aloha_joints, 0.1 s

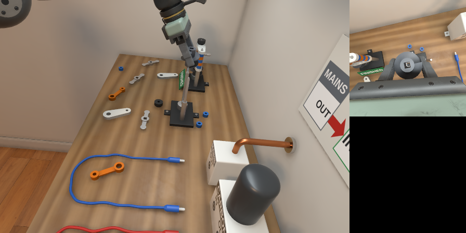R joints 2 49 6 47 -31 71 -114, 771 -87 207, 26 -42 -87, -85 -53 0, 55. Torso joints 448. Base. Camera 252 -438 493, 62 45 -64, 66 -75 10
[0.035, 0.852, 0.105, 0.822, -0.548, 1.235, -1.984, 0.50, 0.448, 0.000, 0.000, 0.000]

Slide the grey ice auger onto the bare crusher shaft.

[0.033, 0.852, 0.102, 0.853, -0.551, 1.208, -1.967, 0.41, 0.448, 0.000, 0.000, 0.000]
